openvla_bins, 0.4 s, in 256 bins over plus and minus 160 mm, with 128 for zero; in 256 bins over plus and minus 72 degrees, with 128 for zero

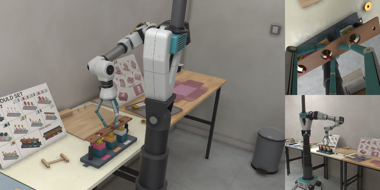R -152 147 1763, 8 93 36, 100 -9 0, 47, tips 0 -31 199, 22 13 198, -28 17 199. Base. Camera 1705, 9 -93 -35

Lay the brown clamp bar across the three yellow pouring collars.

128 132 129 128 128 128 46 128 128 128 128 128 128 128 128 128 128 128 128
